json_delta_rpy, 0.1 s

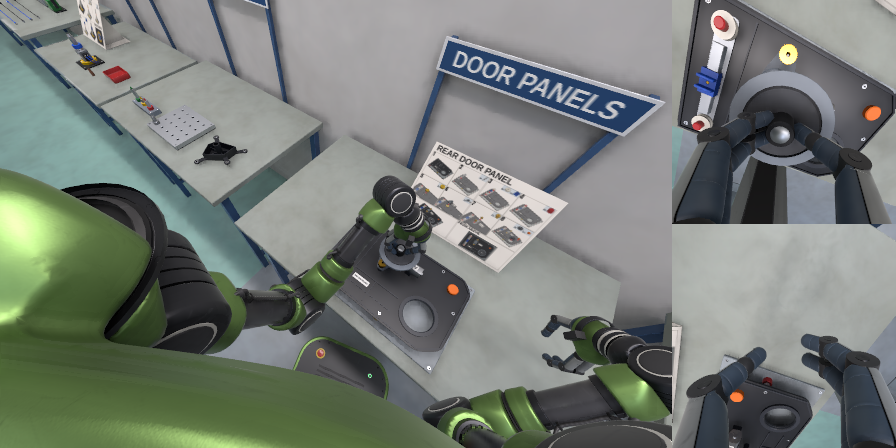R 345 -441 171, 0 0 -100, -98 -18 0, 38, tips 0 -28 146, 12 27 147, -12 27 146. L 456 -41 188, 1 0 -100, 4 -100 0, 19, tips 0 17 144, 12 -19 147, -12 -19 146. Base. Camera 97 24 829, 49 20 -85, 37 -93 0

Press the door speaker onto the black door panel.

{"left": {"position": {"x": -19.0, "y": -17.3, "z": 4.3}, "rotation": {"roll": 0.0, "pitch": 0.0, "yaw": -4.1}, "grip": 0.03}}
